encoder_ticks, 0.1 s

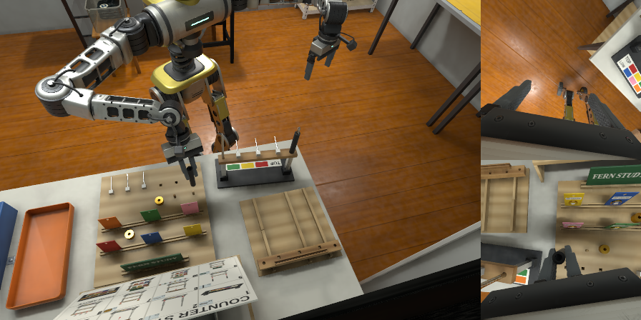R joints 88 72 -98 121 60 -72 71, 445 -318 152, 41 -11 -91, -27 -96 0, 17. L joints 90 57 -77 101 -87 103 -135, 444 278 253, 0 0 -100, 0 -100 0, 110. Torso joints 438. Base. Camera 872 -522 898, -40 40 -83, 67 74 3
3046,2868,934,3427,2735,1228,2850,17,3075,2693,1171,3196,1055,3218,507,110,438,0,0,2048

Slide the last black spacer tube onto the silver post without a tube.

3103,2855,990,3443,2811,1137,2848,0,3075,2693,1171,3196,1055,3218,507,110,438,0,0,2048
